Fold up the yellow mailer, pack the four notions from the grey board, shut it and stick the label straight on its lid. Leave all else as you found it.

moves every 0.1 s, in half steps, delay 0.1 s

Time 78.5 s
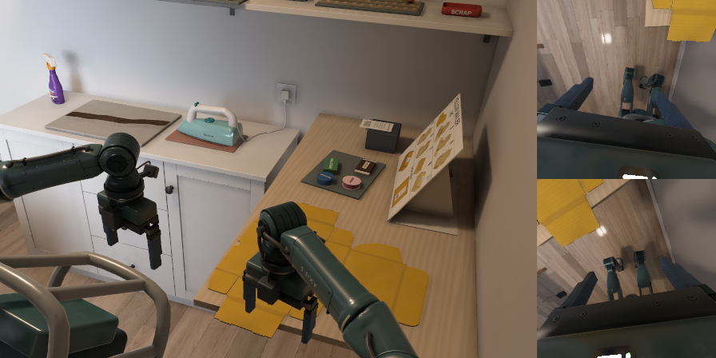C530 R511664406500600500582500443110e545621339 L442650436500600501582500443110e370616427

hold
R500496500 L500496500
R500486500e500486500 L500486500e500486500
R500470500e500470500 L500472500e500470500
R500458500e500460500 L500458500e500460500
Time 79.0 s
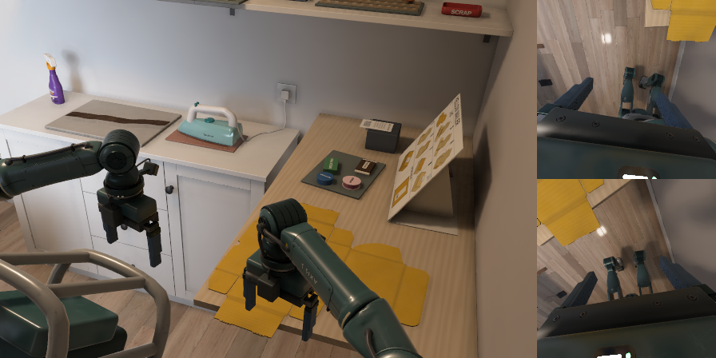C530 R511662406500600500582500443110e545620339 L442648436500600501582500443110e370615426

R500450500e498456500 L500450500e502456498
R500450500e498456500 L500450500e502456498
R500456500e500458500 L500456500e500458500
R500460500e500460500 L500460500e500460500
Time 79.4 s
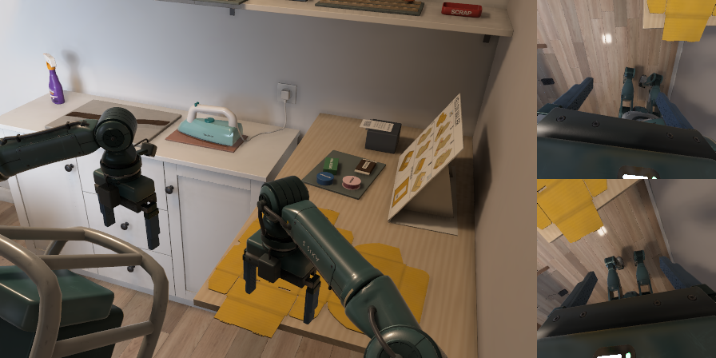C530 R511651406500600500582500443110e545610339 L442637436500600501582500443110e371606426

R500462500e500460500 L500462500e500460500
R500462500e500460500 L500462500e500460500
R500460500e500460500 L500460500e500460500
R500462500e500462500 L500462500e500462502
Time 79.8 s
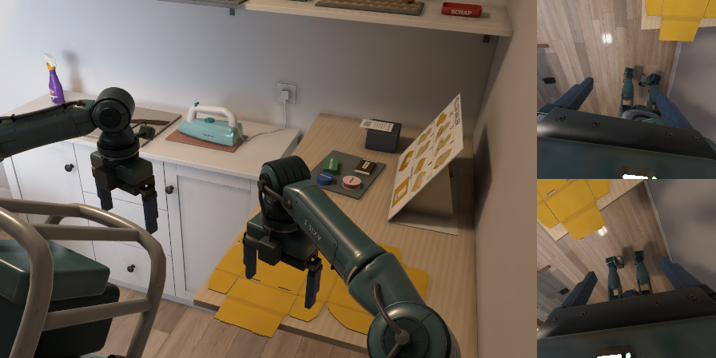C530 R511642406500600500582500443110e545602339 L442629436500600501582500443110e371597426

R500462500e500462500 L500462500e500462500
R500462500e500462500 L500462500e500462500
R500468500e502464500 L500466500e498462502
R500478500e504468501 L500478500e497466504
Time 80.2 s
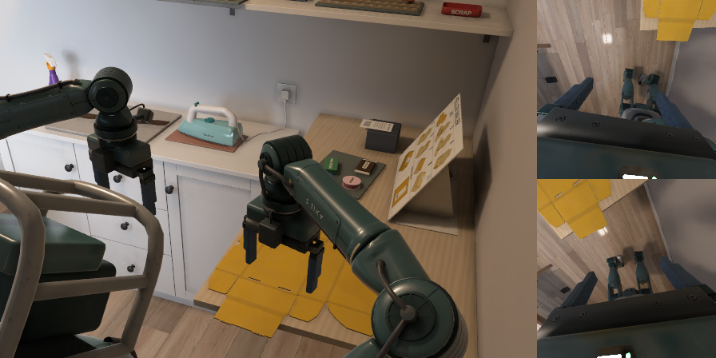C530 R511634406500600500582500443110e545593339 L442620436500600501582500443110e371589426

L500492500
hold
hold
hold
